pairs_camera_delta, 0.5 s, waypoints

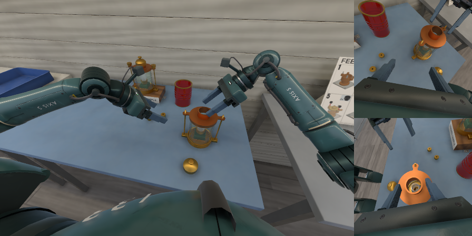R 114 -42 472, -68 54 50, -2 -70 72, 63. L -70 -22 466, 62 30 73, 48 59 -65, 89. Base. Head 13 44. Camera 488, 0 -72 -70

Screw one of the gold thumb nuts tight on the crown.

R: position x=+166 y=+15 z=-44 rotation rx=+1.8 ry=+20.6 rz=+25.9 | L: position x=-57 y=-14 z=+132 rotation rx=-18.7 ry=-27.0 rz=+11.5 grip=-44 | base forward=+0 left=+0 turn_left=+0.0
